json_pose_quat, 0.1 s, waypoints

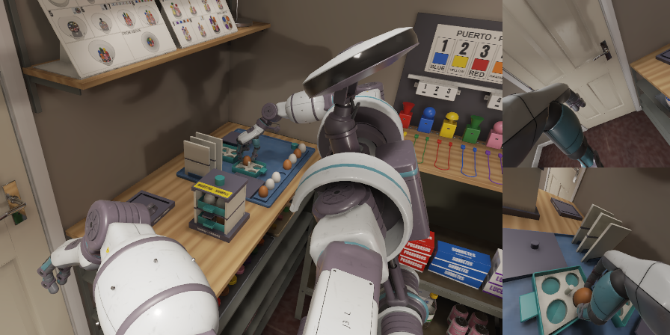R 540 -678 52, 0 -1 -100, 87 50 0, 20, tips 22 29 153, 23 84 155, 9 56 79. L 547 417 304, 1 0 -100, -100 -1 -1, 119, tips 22 14 152, 30 -130 154, 6 -130 154. Base. Camera 99 837 931, 23 -83 -51, -95 -29 5
{"right": {"position": [0.540, -0.678, 0.052], "rotation": [0.002, 0.501, 0.865, -0.002], "gripper": 0.020, "thumb": [0.022, 0.029, 0.153], "index": [0.023, 0.084, 0.155], "middle": [0.009, 0.056, 0.079]}, "left": {"position": [0.547, 0.417, 0.304], "rotation": [0.004, -0.709, 0.705, -0.003], "gripper": 0.119, "thumb": [0.022, 0.014, 0.152], "index": [0.030, -0.130, 0.154], "middle": [0.006, -0.130, 0.154]}, "base": [0.000, 0.000, 0.000]}

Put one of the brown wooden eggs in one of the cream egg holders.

{"right": {"position": [0.540, -0.678, 0.053], "gripper": 0.023, "thumb": [0.022, 0.027, 0.153], "index": [0.023, 0.086, 0.155]}, "left": {"position": [0.548, 0.417, 0.304], "rotation": [0.000, -0.707, 0.707, 0.000]}}
